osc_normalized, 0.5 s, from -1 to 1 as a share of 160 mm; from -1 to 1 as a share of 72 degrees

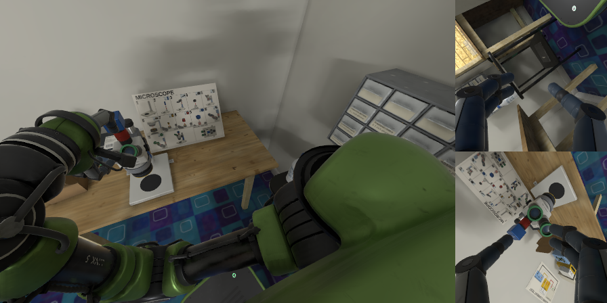R 435 20 1164, 70 -16 -70, -46 64 -61, 54, tips 0 -36 145, 12 35 146, -12 35 146. L 319 21 642, -43 -81 -40, 67 1 -75, 51, tips 0 34 146, 12 -33 147, -12 -33 147. Base. Camera 96 -45 1401, 55 -40 -73, -59 -81 0

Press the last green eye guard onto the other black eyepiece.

[-0.002, -0.002, 0.012, 0.000, 0.000, 0.000, 0.13, 0.000, 0.000, 0.000, 0.000, 0.000, 0.000, 0.000, 0.000, 0.000, 0.000, 0.000, 0.000, 0.000, 0.000, 0.000, 0.20, 0.000, 0.000, 0.000, 0.000, 0.000, 0.000, 0.000, 0.000, 0.000, 0.000, 0.000, 0.000]
